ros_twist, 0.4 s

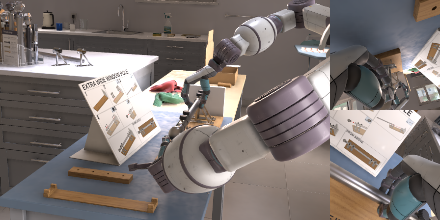R 682 -208 117, 0 0 -100, 98 20 0, 22, tips 20 35 153, 34 77 154, 9 77 153. L 591 239 100, 39 -81 45, 6 51 86, 11, tips 31 -47 150, 33 -77 154, 9 -79 153. Base. Camera 93 1379 533, 40 -88 -26, -91 -42 3

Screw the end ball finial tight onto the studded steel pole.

right_twist: {linear: {x: -0.006, y: 0.006, z: 0.010}, angular: {x: 0.00, y: 0.00, z: 0.01}}
right_gripper: {position: 0.007}
right_thumb: {thumb_x: 0.000, thumb_y: 0.000, thumb_z: 0.000}
right_index: {index_x: 0.000, index_y: 0.000, index_z: 0.000}
right_middle: {middle_x: 0.000, middle_y: 0.000, middle_z: 0.000}
left_twist: {linear: {x: 0.006, y: 0.010, z: -0.005}, angular: {x: 0.00, y: 0.00, z: 0.00}}
left_gripper: {position: 0.009}
left_thumb: {thumb_x: 0.000, thumb_y: -0.008, thumb_z: -0.001}
left_index: {index_x: 0.000, index_y: 0.006, index_z: 0.001}
left_middle: {middle_x: 0.000, middle_y: 0.008, middle_z: 0.000}
cmd_vel: {linear: {x: 0.000, y: 0.000}, angular: {z: 0.000}}
